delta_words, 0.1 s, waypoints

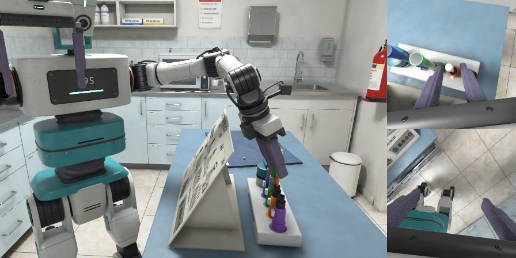R -310 90 593, 0 100 0, -79 0 -62, 128. L 220 313 659, 42 90 12, 28 0 -96, 36. Base. Camera 495, 0 30 95, 100 -1 0

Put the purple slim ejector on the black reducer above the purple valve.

R near 1 L right 0 tipaway 0 B500500500
